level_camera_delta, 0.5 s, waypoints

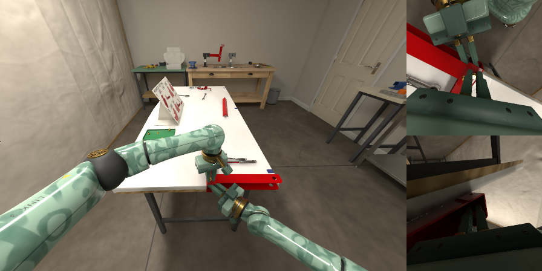R 35 495 350, -73 -1 69, -69 2 -73, 10. L 30 458 351, 0 100 0, -95 1 -32, 10. Base. Head 0 35. Camera 531, 0 57 82, 100 0 0

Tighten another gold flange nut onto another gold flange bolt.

R500500500500500500490 L495501500500625500490 B500500500
